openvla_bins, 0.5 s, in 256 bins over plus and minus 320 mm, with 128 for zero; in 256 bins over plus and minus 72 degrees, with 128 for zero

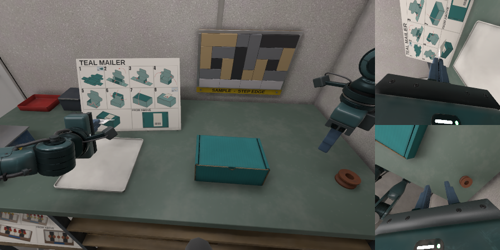R 357 45 455, 0 77 64, 75 -42 50, 35. L -281 -4 548, -11 -32 94, -3 95 32, 0. Base. Camera 1386, 0 -78 -63

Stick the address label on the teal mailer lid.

128 128 128 128 128 128 80 182 132 118 128 128 128 0 128 128 128
